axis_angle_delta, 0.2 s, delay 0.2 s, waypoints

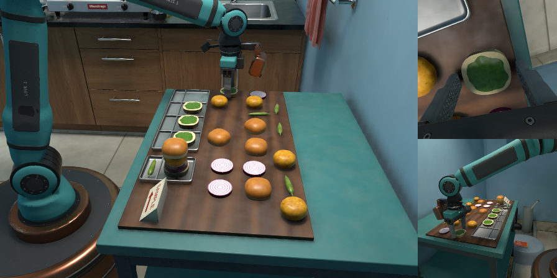R 661 253 33, 0 0 -100, 9 100 0, 71. Base. Camera 712 -794 518, -10 83 -55, 99 11 -1

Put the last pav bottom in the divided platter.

position: 0.0 0.0 -0.2; gripper: 5.4
base: 0.1 -0.1 0.0
